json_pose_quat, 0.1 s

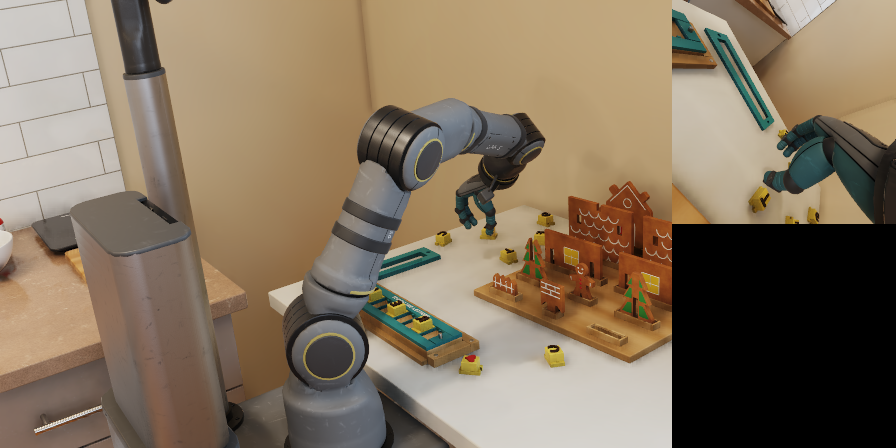R 479 206 85, 19 10 -98, -13 99 8, 32, tips 12 17 104, 17 62 105, 3 61 105. Base. Camera -358 -873 618, 43 83 -35, 86 -50 -12
{"arm": {"position": [0.479, 0.206, 0.085], "rotation": [0.099, -0.059, 0.992, 0.044], "gripper": 0.032, "thumb": [0.012, 0.017, 0.104], "index": [0.017, 0.062, 0.105], "middle": [0.003, 0.061, 0.105]}, "base": [0.000, 0.000, 0.000]}

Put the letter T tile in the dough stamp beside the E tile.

{"arm": {"position": [0.533, 0.205, 0.059], "rotation": [0.006, 0.054, 0.998, 0.007], "thumb": [0.013, 0.017, 0.104]}}
